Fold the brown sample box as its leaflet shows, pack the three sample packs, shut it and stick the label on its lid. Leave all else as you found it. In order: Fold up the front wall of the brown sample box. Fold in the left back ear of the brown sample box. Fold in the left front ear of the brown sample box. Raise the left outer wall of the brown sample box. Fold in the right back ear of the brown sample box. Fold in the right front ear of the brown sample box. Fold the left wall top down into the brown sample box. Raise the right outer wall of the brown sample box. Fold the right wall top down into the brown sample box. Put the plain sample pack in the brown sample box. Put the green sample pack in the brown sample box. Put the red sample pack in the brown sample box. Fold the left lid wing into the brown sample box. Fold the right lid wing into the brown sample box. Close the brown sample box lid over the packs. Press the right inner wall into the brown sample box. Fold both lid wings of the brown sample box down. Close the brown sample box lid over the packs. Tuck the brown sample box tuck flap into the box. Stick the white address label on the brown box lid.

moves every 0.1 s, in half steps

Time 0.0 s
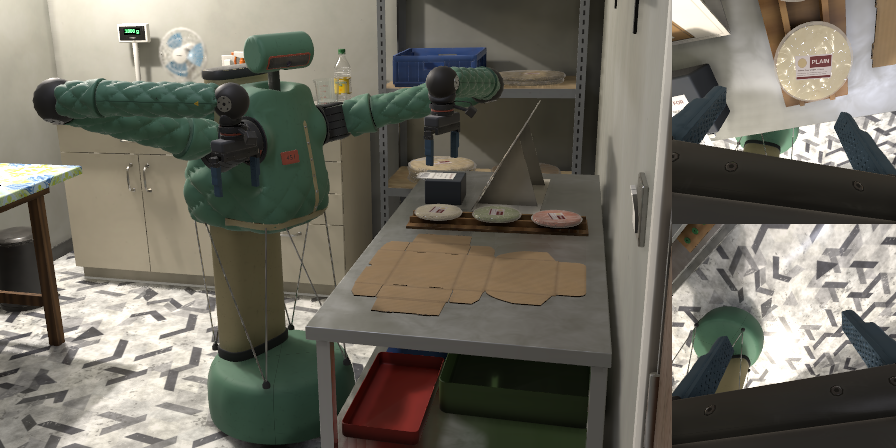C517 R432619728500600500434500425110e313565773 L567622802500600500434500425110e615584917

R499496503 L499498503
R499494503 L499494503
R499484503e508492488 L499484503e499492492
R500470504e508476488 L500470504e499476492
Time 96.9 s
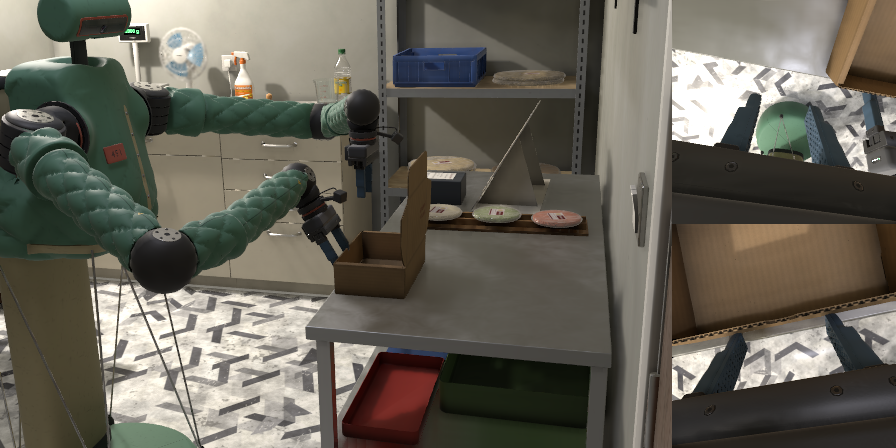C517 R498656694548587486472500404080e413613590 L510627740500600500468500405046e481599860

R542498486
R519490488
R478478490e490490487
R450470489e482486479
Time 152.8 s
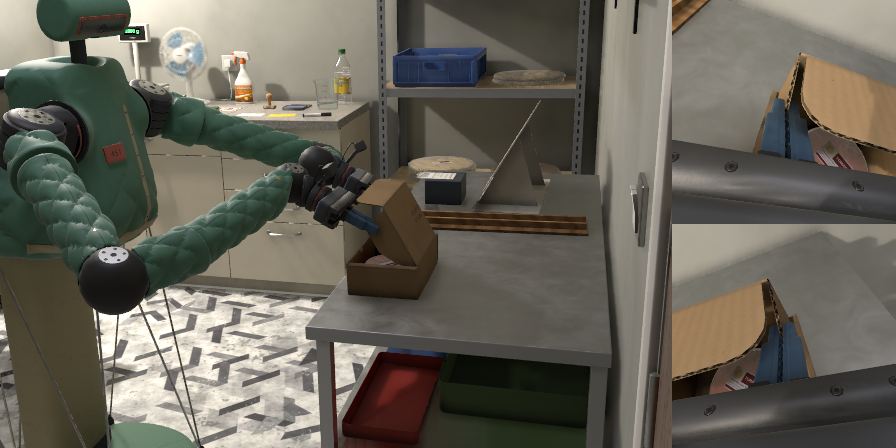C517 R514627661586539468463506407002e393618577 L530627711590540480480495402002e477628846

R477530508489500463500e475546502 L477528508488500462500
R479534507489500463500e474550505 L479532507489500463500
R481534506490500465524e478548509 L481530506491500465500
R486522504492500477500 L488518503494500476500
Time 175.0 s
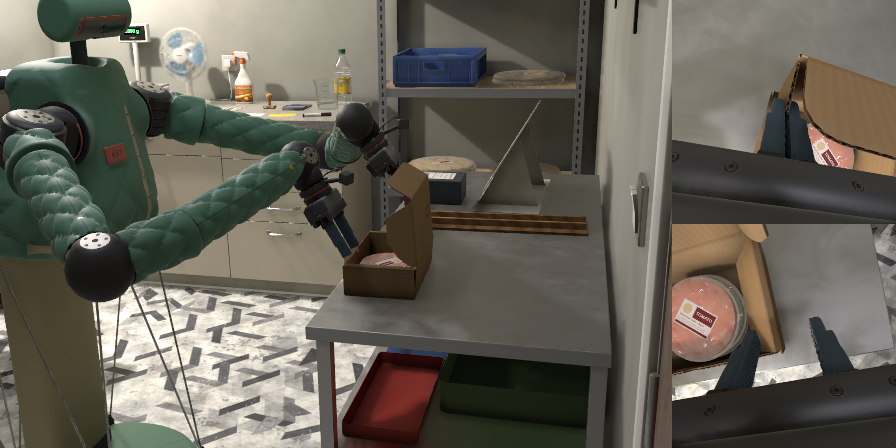C517 R502636657548587486472500404051e392609573 L538619708561578489483500401002e486617832

R560534518499498498500
R547546508
R533554501
R523556499499500498486
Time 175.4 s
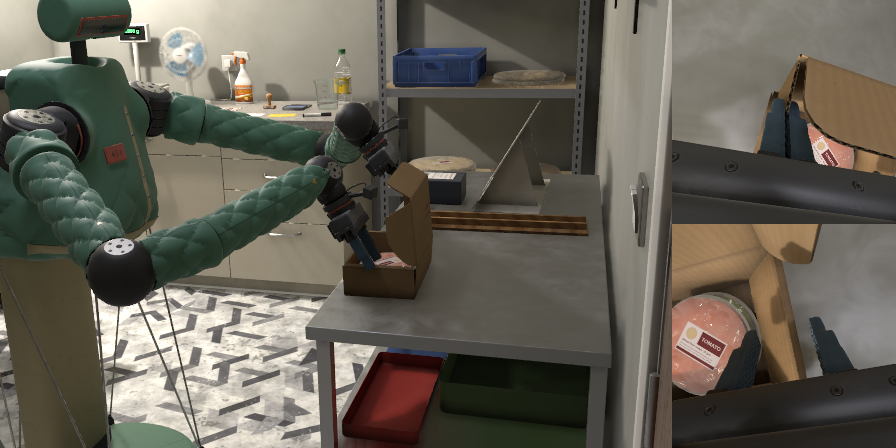C517 R513646659548587486473499404051e398614578 L538619708562578489483500401002e486617832

R513548505e508524514
R507538510500500500485e510518513
R500528511
R499526507 L499494503497500497500
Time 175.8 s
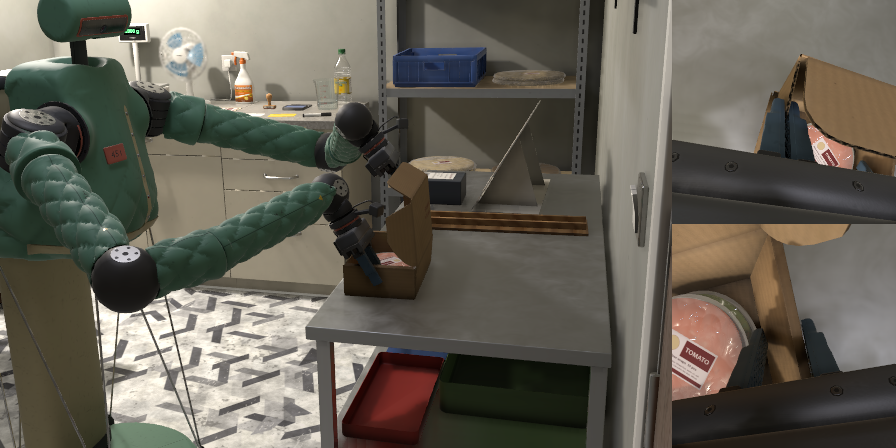C517 R516654660548587486473500404036e399617580 L538619708561578489483500401002e486617832

R499516503
R498506501500500500488
R497496497
R495494493500500500490 L495496498498500501500
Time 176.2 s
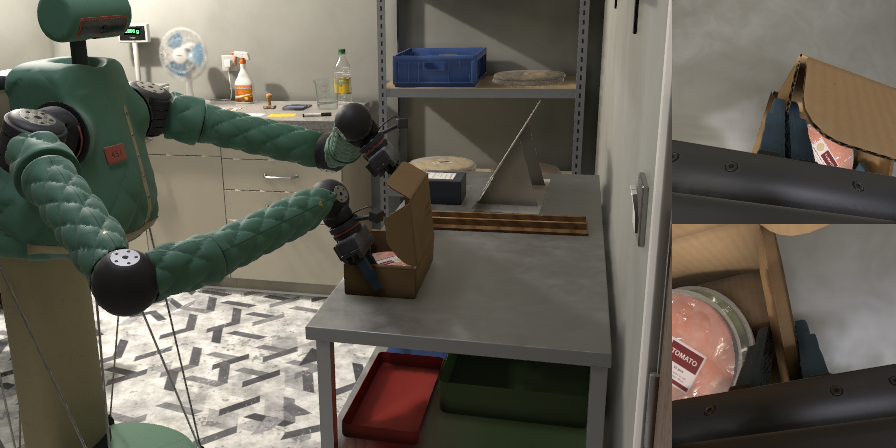C517 R515657660548587486473500404024e398619580 L539619709563577489483500401002e486617832

R495492489499500498490
R495492489497500499492
R497492493498500501492
R497494497500500500492
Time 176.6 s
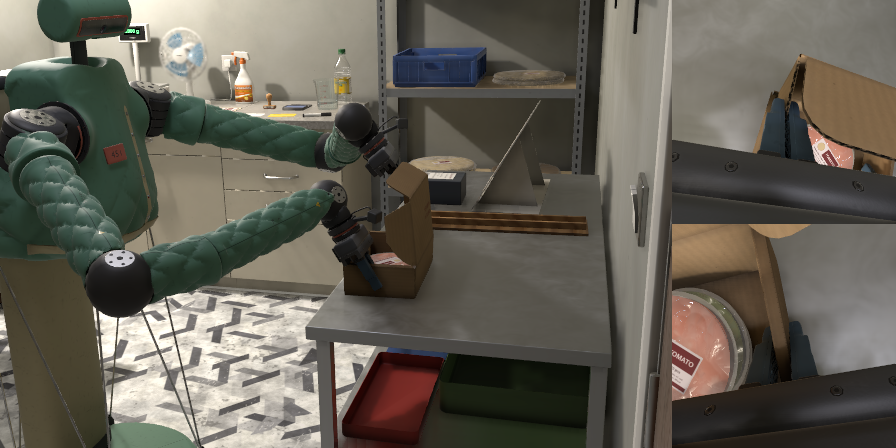C517 R515657657549586486473500404013e396618579 L538619708562578489483499401002e486618832

R498494501500500500495
hold
R499494503
hold
hold
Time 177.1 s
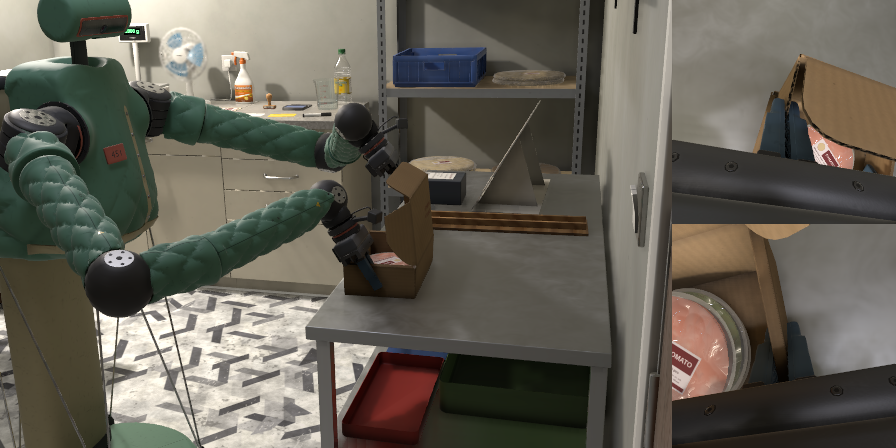C517 R515657657549586487473500404009e396619579 L538619708562577489483499401002e486618832

hold
R499494503498500501509
hold
R499498503
R496504502
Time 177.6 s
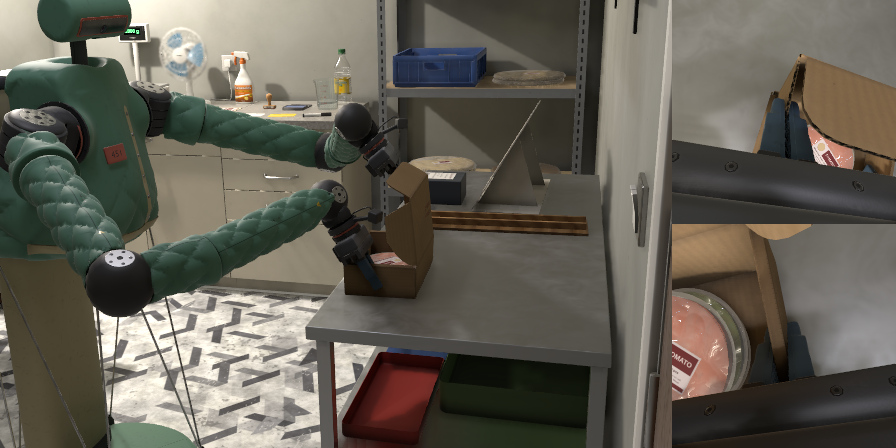C517 R515657657548586487473500404009e396618579 L538619708563577489483499401002e486618832

R496508502
R498514501
R498516501500502500521
hold
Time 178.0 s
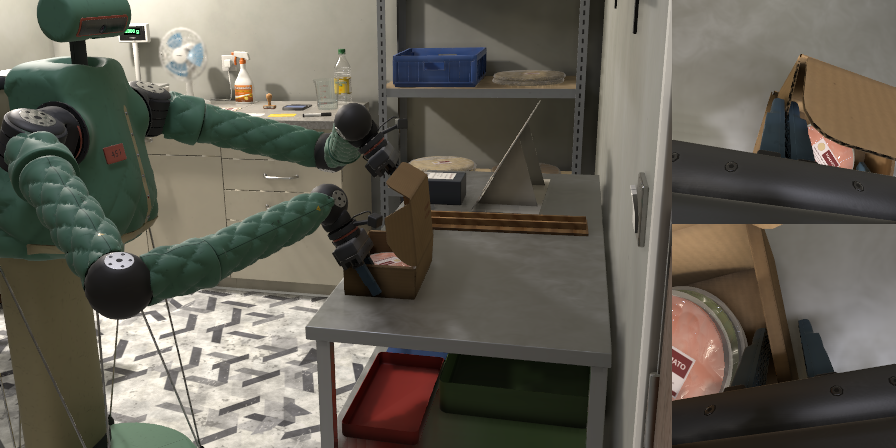C517 R515660657548587487473500404030e396620579 L538619708562578489483500401002e486617832

hold
hold
R496476502
R496442502e513476501
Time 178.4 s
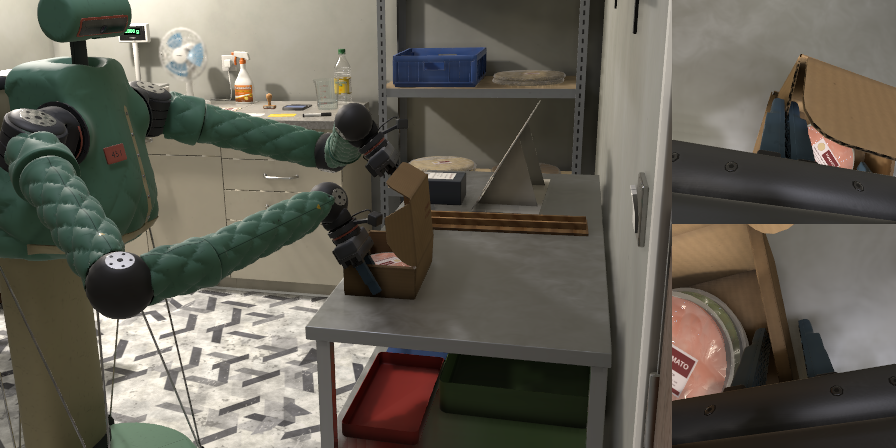C517 R515658657548587486473500404030e396619579 L538619708562578489483500401002e486617832

R498414501e519462498
R500406500
R499428503491500504470
R499466507477500508500
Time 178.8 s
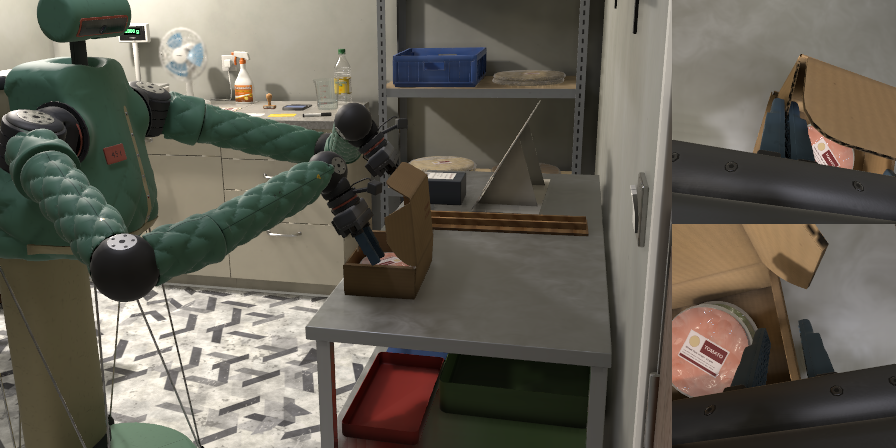C517 R515641657547587482473495404029e399611578 L538619708562578489483500401002e486618832

R501498508475500507500
R501514506
R498520501496500502500
R496522500
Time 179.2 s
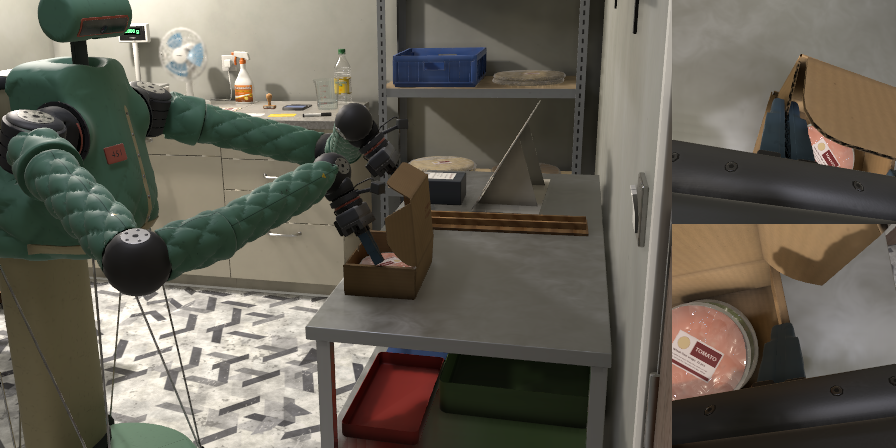C517 R515644658545586475473486405000e404610581 L538619708562578489483500401002e486618832

R496520502
R496520502
R489498500506500499540
R475464498520500496540e471498478
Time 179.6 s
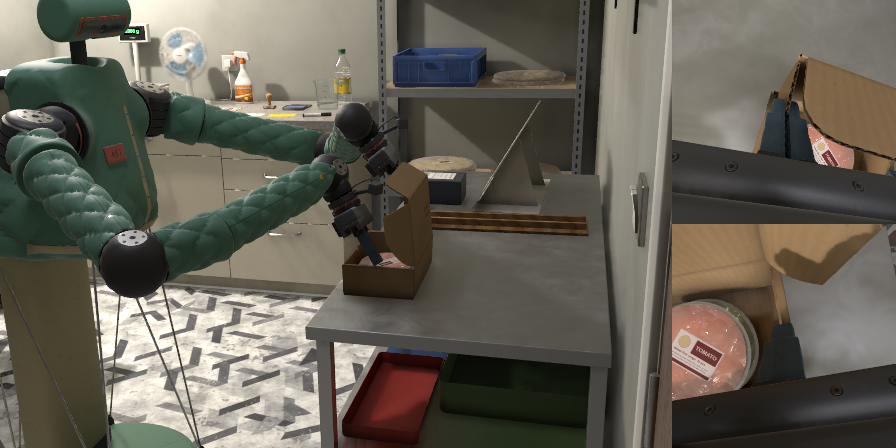C517 R514643658546586477473489404000e403611581 L538620708562578489483499402002e486618832

R452436494524500494540e455488465
R424428491518500497540e446484460
R405444492508500499520e444486461
R401454492
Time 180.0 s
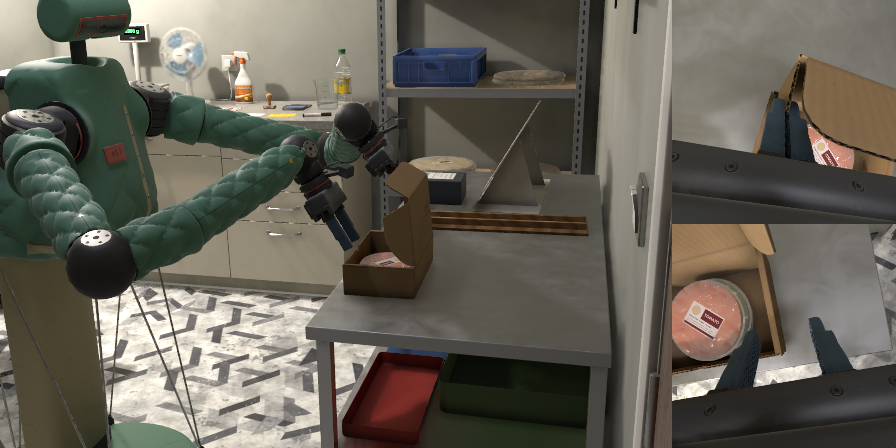C517 R501632656549586486473500404050e391607572 L538619708562577489483500401002e486617832

R423466494
R462482497
hold
R499498503
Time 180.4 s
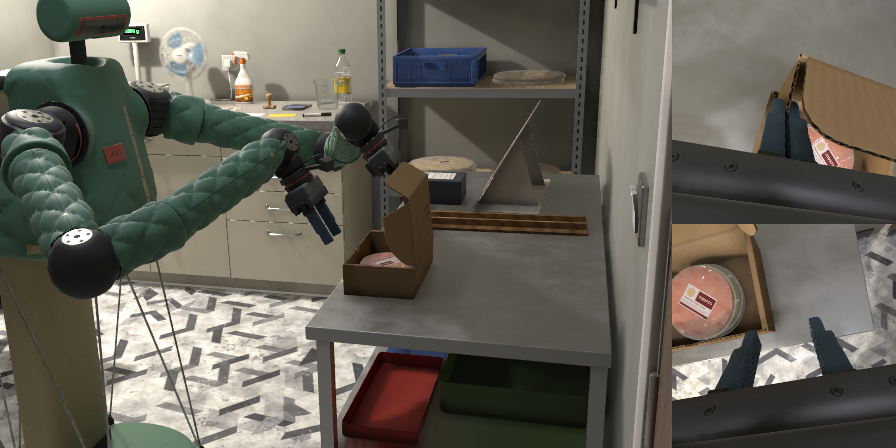C517 R491628655548586486473500404050e385605568 L538619708562578489483500401002e486617832

hold
hold
hold
R496494502
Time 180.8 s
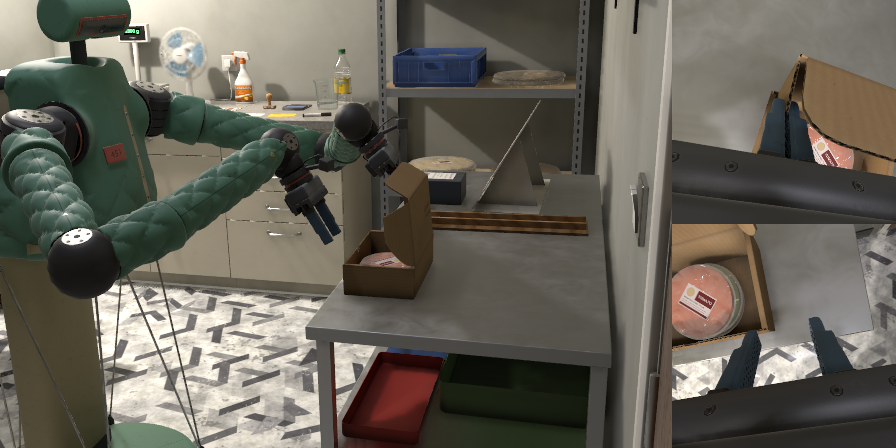C517 R491628655548586486473500404050e385605568 L538619708562578489483500401002e486617832

hold
R497496503
hold
hold
R518482497498486496490
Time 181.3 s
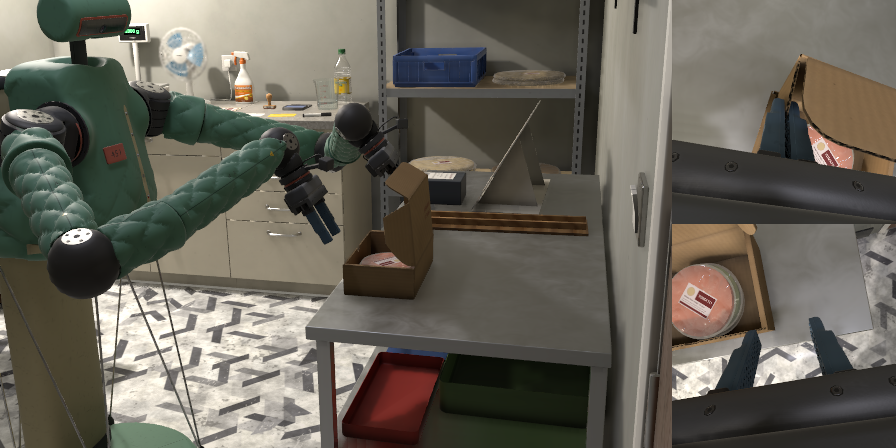C517 R491628655549586487474500403050e385605568 L538619708562578489483500401002e486617832

R538466492497472493500
R545460489496468491500
R546458491498466490500
R544458492498466490500
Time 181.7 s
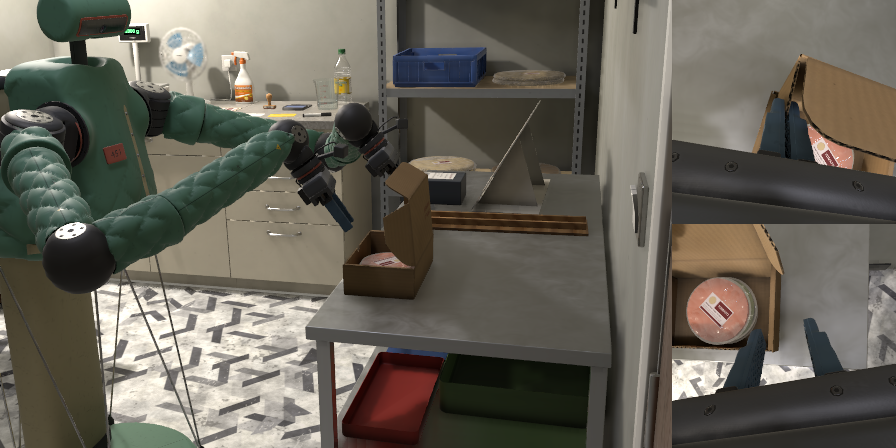C517 R501620653556583498498499400040e384602567 L538619708562578489483500401002e486617832

R542460491498466490500e502488499
R542462491496466491500e504484498
R544458490498468490500
R544458492498468490500
